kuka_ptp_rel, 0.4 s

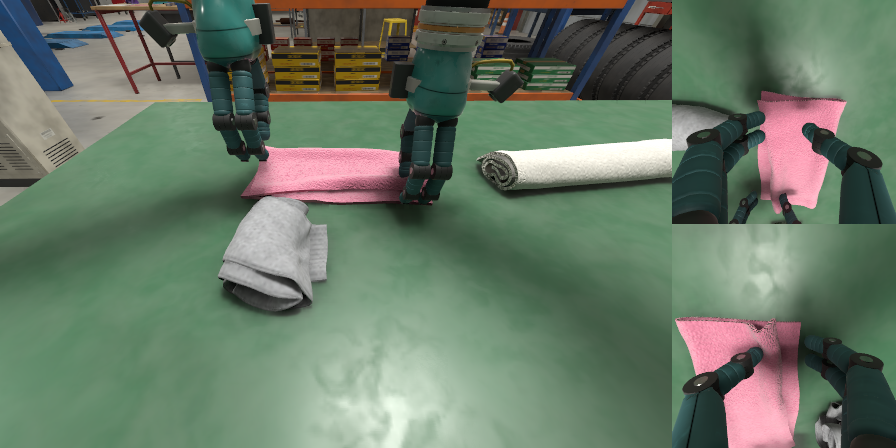R joints 107 40 -114 88 -69 53 58, 482 -99 847, -4 4 -100, -100 0 4, 45, tips 0 -32 145, 12 30 147, -12 31 146. L joints 103 43 -101 84 -75 65 56, 511 101 891, 0 -3 -100, 100 -3 0, 40, tips 0 29 145, 12 -28 146, -12 -29 146. Torso joints 479. Base. Head 0 43. Camera 191 0 1038, 73 0 -68, 0 -100 0

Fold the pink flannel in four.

R: PTP_REL {A1 3.06, A2 2.03, A3 0.51, A4 2.47, A5 -0.38, A6 0.83, A7 1.24}
R: GRIP(45.2)
L: PTP_REL {A1 -0.03, A2 -0.01, A3 0.01, A4 -0.06, A5 0.02, A6 0.00, A7 -0.06}
L: GRIP(40.5)
